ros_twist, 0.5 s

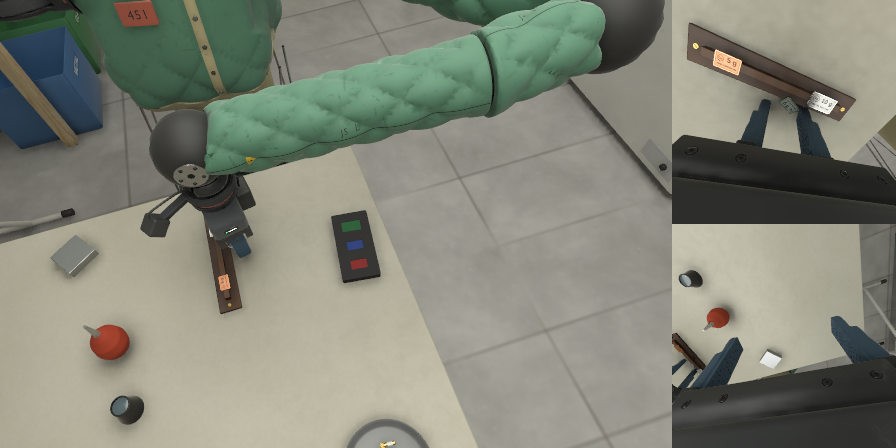R 691 -267 180, 0 0 -100, 0 -100 0, 110. L 558 69 13, 0 0 -100, -95 -30 0, 34. Camera 934 203 609, -53 3 -85, 17 98 -8

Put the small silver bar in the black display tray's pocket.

right_twist: {linear: {x: -0.001, y: -0.001, z: 0.000}, angular: {x: 0.00, y: 0.00, z: 0.00}}
right_gripper: {position: 0.110}
left_twist: {linear: {x: 0.008, y: 0.018, z: -0.001}, angular: {x: 0.00, y: 0.00, z: 0.22}}
left_gripper: {position: 0.034}
